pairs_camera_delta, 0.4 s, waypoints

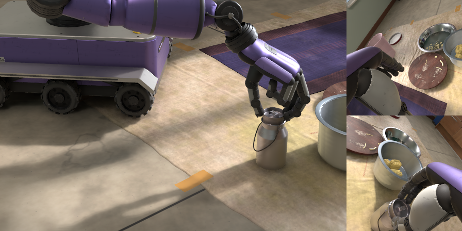R 296 -16 1707, 2 87 49, 99 5 -13, 54, tips 27 42 217, 42 121 219, 11 123 219, -18 74 98, -39 74 89. L 380 -462 1966, 2 87 49, -99 -5 13, 168, tips 26 18 216, 37 -182 218, 7 -183 219, -22 -184 213, -49 -181 180. Camera 1014, -3 -87 -49

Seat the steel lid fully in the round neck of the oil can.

R: position x=-1 y=+3 z=+2 rotation rx=+0.1 ry=+0.3 rz=-0.3 grip=-15 thumb thumb_x=+3 thumb_y=+35 thumb_z=-9 index index_x=-3 index_y=-18 index_z=-4 middle middle_x=+0 middle_y=-17 middle_z=-5 ring ring_x=+0 ring_y=+0 ring_z=+0 little little_x=+1 little_y=-1 little_z=+0 | L: position x=+0 y=+0 z=+0 rotation rx=-0.1 ry=+0.1 rz=-0.1
